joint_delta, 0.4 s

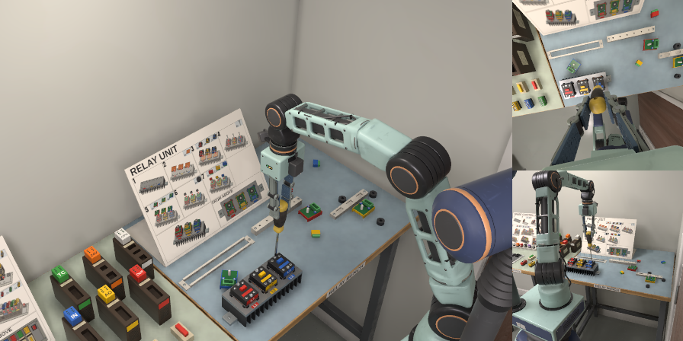R joints -31 20 -26 88 9 76 -7, 501 92 274, -4 0 -100, 17 -98 -1, 31. Torso joints 365. Base. Camera -337 883 1382, 58 -49 -65, -62 -78 4

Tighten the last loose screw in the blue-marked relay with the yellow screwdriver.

R560490588502448492048491
